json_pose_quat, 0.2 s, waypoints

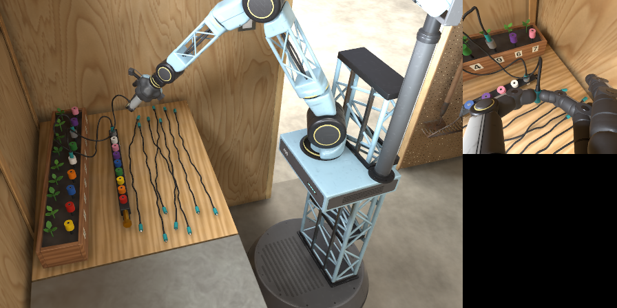R 670 -480 1076, 51 -48 -71, -60 -79 10, 4, tips 0 -18 158, 30 95 176, 0 9 162, -30 108 171. Base. Camera 822 1015 2073, -28 -70 -66, -93 36 2
{"arm": {"position": [0.670, -0.480, 1.076], "rotation": [0.163, 0.882, -0.278, 0.343], "gripper": 0.004, "thumb": [0.000, -0.018, 0.158], "index": [0.030, 0.095, 0.176], "middle": [0.000, 0.009, 0.162], "ring": [-0.030, 0.108, 0.171]}, "base": [0.000, 0.000, 0.000]}

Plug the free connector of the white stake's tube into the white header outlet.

{"arm": {"position": [0.681, -0.475, 1.074], "rotation": [0.186, 0.845, -0.273, 0.421], "gripper": 0.000, "thumb": [0.000, 0.007, 0.140], "middle": [0.000, -0.031, 0.126], "ring": [-0.030, 0.108, 0.170]}}
